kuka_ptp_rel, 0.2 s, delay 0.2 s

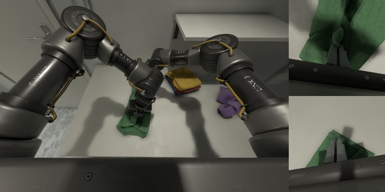R joints 91 3 -116 74 -35 -8 -63, 659 48 29, 39 39 -83, 70 -71 0, 3. L joints 102 -10 -119 111 -69 7 27, 379 45 29, 0 24 -97, -1 -97 -24, 3. Torso joints 668. Base. Head 0 54. Camera 123 0 574, 58 0 -81, 0 -100 0

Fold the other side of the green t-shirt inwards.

R: PTP_REL {A1 1.45, A2 -0.86, A3 0.99, A4 -0.09, A5 -1.63, A6 0.74, A7 1.12}
R: GRIP(0.0)
L: PTP_REL {A1 0.76, A2 0.85, A3 0.44, A4 1.09, A5 -0.17, A6 0.34, A7 0.11}
L: GRIP(1.6)
